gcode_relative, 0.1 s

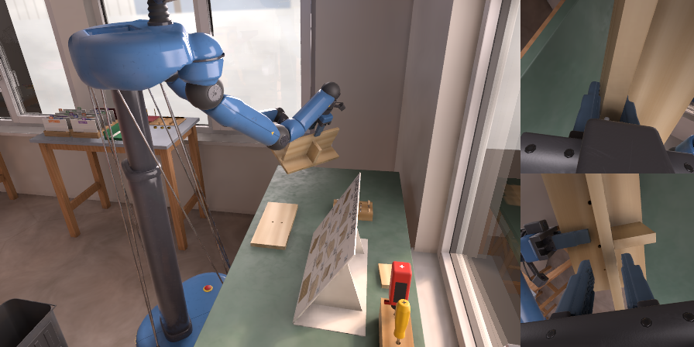R 642 30 1030, -2 47 -88, 5 -88 -47, 35. L 640 148 912, 5 -88 -48, 5 -48 88, 19. Base. Camera -265 -1304 1648, 38 81 -46, 89 -45 -6

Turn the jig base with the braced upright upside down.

T1 G91 G1 X0.1 Y-2.6 Z4.9
T2 G91 G1 X0.0 Y0.0 Z0.0 A0.0 B0.0 C0.0 S0.0
